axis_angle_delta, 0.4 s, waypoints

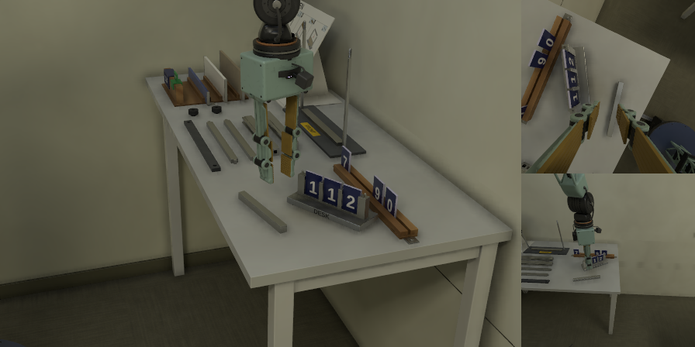R 766 -252 914, 2 -1 -100, -95 -30 -1, 40. Camera 360 -1390 1485, 28 86 -44, 95 -31 0

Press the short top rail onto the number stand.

position: -2.9 1.3 -4.8; rotation: 0.09 0.18 -0.98 4.3
